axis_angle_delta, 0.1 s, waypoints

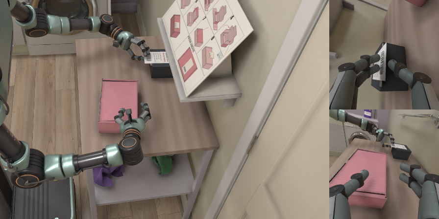R 506 -43 940, 18 95 -28, 96 -11 25, 60, tips 0 -39 146, 12 38 147, -12 38 147. L 613 315 877, 66 -72 -23, -31 2 -95, 15, tips 0 16 145, 12 -15 146, -12 -16 146. Base. Camera 345 -886 1967, 21 61 -76, 97 -20 10

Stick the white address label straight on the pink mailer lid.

right position: 0.0 0.1 0.0; rotation: -0.05 0.99 0.11 0.8; gripper: 5.9; thumb: 0.0 0.0 0.0; index: 0.0 0.0 0.0; middle: 0.0 0.0 0.0
left position: 0.3 -0.2 0.0; rotation: 0.03 0.96 0.27 0.8; gripper: 1.4; thumb: 0.0 0.1 0.0; index: 0.0 0.1 0.0; middle: 0.0 0.1 0.0
base: -0.1 0.1 0.0
